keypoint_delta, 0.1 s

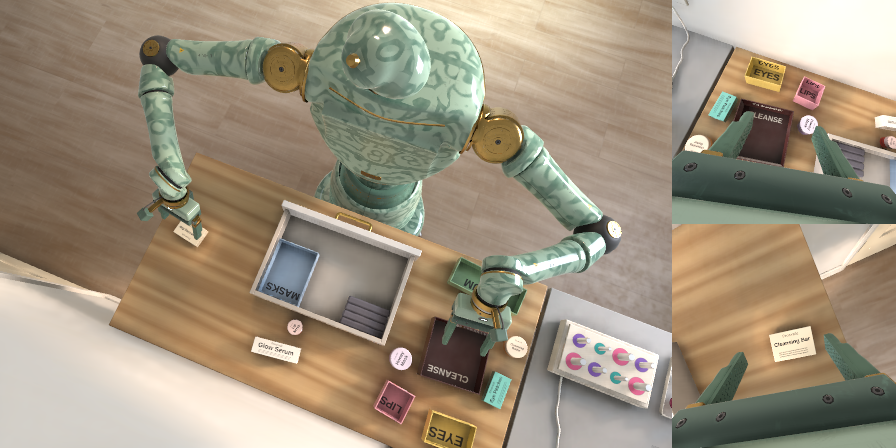R -421 1201 309, -17 94 -30, -85 2 52, 98. L 278 1063 0, -18 77 -61, -96 -1 28, 75. Base. Camera 2094, -1 97 25, 100 1 0

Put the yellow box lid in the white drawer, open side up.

R499541503498502501498500501 L501531461500499500500499499 B500500500
